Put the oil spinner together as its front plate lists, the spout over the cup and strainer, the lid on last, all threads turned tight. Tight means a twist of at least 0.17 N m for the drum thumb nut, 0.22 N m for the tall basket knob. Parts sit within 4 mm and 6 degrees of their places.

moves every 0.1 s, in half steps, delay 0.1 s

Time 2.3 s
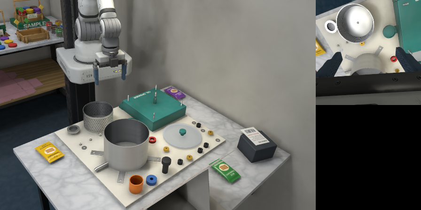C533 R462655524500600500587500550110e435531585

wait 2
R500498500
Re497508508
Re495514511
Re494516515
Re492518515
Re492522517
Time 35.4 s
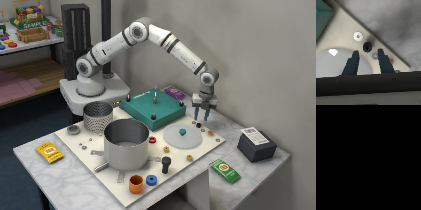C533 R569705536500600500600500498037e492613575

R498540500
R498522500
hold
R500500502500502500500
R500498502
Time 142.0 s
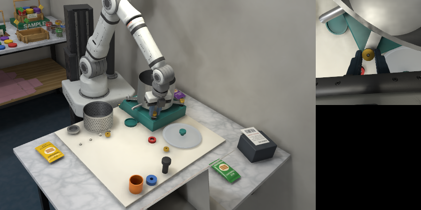C533 R512694525492598518591500542025e463582567

hold
R500500500500500500494
hold
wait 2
R500500500500500500504
R500500500500504500500
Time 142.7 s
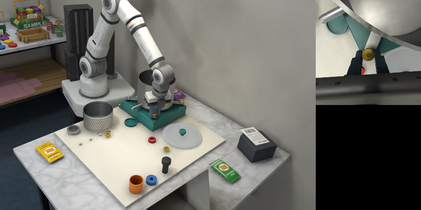C533 R512694525492598518591500542024e463582567

R500500500500510500500
R500500500500522500500
R500500500500532500500
R500500500500540500500
R500500500500542500500
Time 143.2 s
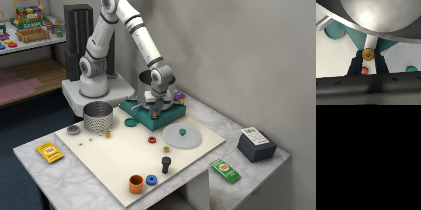C533 R512694525495598519597500524023e462581566

R500500500500544500500
R500500500500542500500
R500500500500528500500
hold
hold
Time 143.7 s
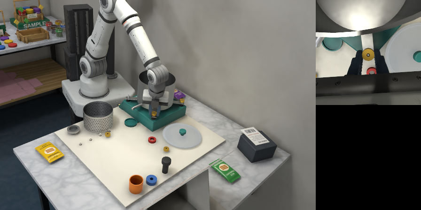C533 R512694525501598520600500494023e460581567

R500500500500502500517
hold
hold
hold
hold
hold
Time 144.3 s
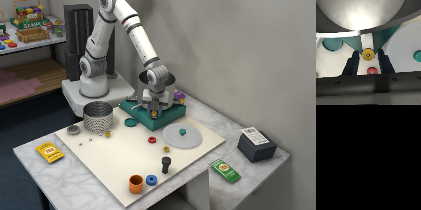C533 R512694525502598520600500493040e460581567

R500496500
R500480500
R503466494496500502500
R514466467488500503500
R525478437478500501500
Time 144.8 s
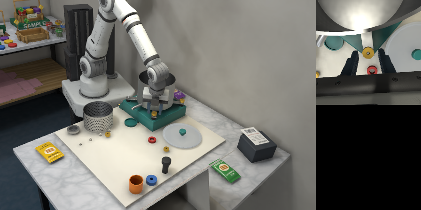C533 R513690525501598519600500493040e459580568

R532500419472498501500
R534518415468498502500
R534534417468500502500
R534544417470500503500
R529550421472500501500
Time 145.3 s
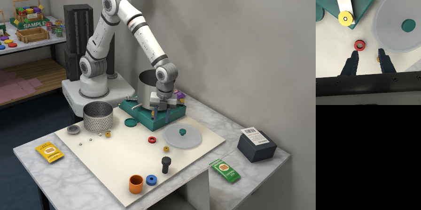C533 R520691505499600495600500493040e465583564

R528554429474498501500
R523548442478498501500
R517536460482500500500
R508518479
R503506492
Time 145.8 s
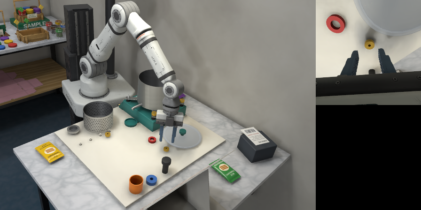C533 R527703488498597474600501494040e474591555

hold
hold
R498516502
R498530502
R500542500
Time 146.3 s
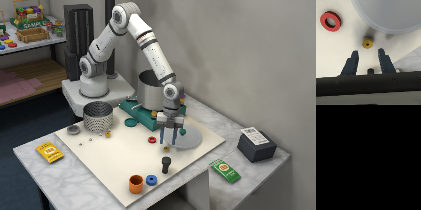C533 R527705487498596472600500494040e475592555

R500540500
R498532500
R500518500
R500508500
hold
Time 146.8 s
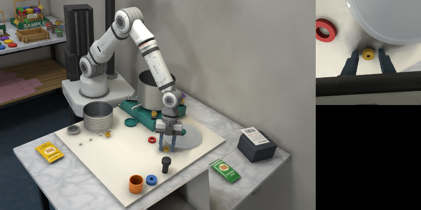C533 R527714487498596473600500494040e478596551

hold
R500500502500500500478
hold
hold
R500498500
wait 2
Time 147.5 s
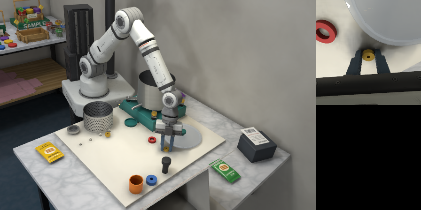C533 R527714488498596472600500494024e478596552

hold
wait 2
R500472500
R500442500
R500412504
R499398508500498502500
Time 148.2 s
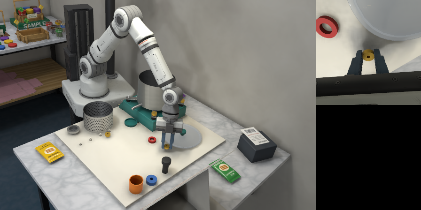C533 R527708487499596472600500494023e476593554

R497394522500496502500
R495398540500494500500
R493410562500494500500
R491422577500490500500
R490432585500488500500
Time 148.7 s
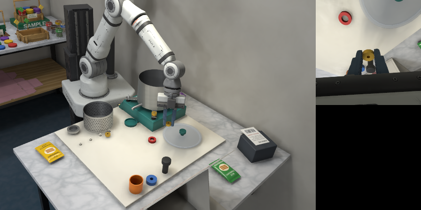C533 R526682496499596472600500498023e465583567

R490436589502488500500
R489440591502490500500
R489444593502488500500
R489448597500488500500
R489454599500488500500
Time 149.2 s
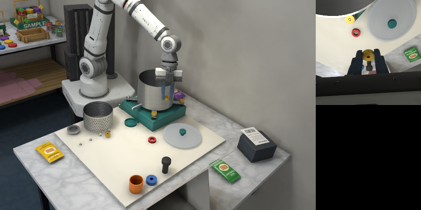C533 R524666519502596472600500508023e451574584

R488460603502488502500
R488464605502486502500
R490470606502486500500
R490474608502486500500
R487482609502486500500
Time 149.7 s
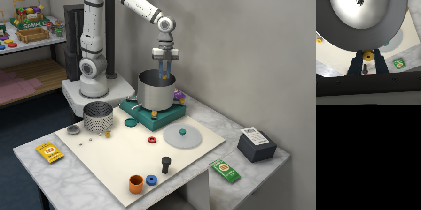C533 R520655547505596472598500520023e435572595

R487488609500486500500
R489494610500486500500
R489502610502486500500
R490516608502486500500
R489536599502486500500
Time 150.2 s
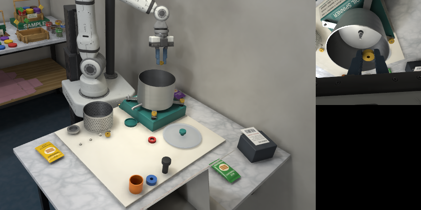C533 R517652575509596473595500533023e422572597

R493564576502490500500
R496590548502494500500
R499606522
R499608508
R498592502
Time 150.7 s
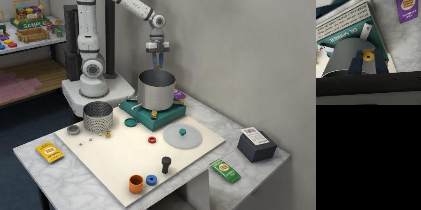C533 R515670592511596474592501540023e427572596

R500568500
R500536500
R500512500
hold
hold
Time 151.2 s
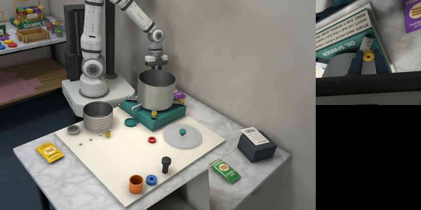C533 R515686593511596475592500540023e437572597

R500516500
R500532498
R500532498
R500520500
R500508500
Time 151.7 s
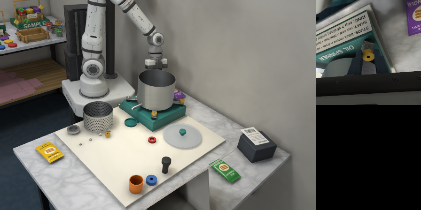C533 R515691592511596474592500540023e440572598

R500502500
hold
hold
R500504500
R500508500
R500508500500504500500
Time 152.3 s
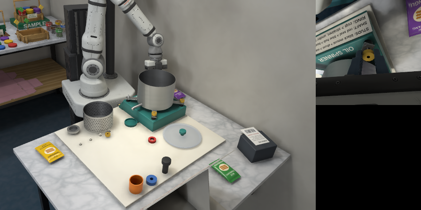C533 R515692592511596475592500540023e442572598

R500506500500508500500
R500504500500518500500
R500500500500528500500
R500500500500534500500
R500500500500532500500
